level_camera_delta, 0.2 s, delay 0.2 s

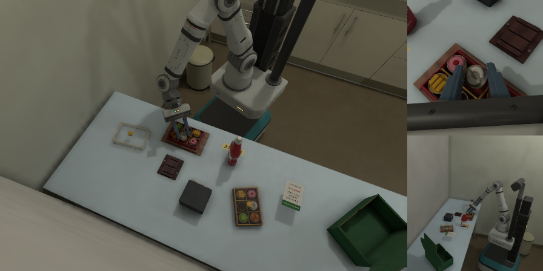R -62 858 456, 28 65 -70, -93 0 -37, 33. Base. Camera 1618, 2 88 47, 100 -3 0

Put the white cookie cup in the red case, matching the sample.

R502517500502501500499
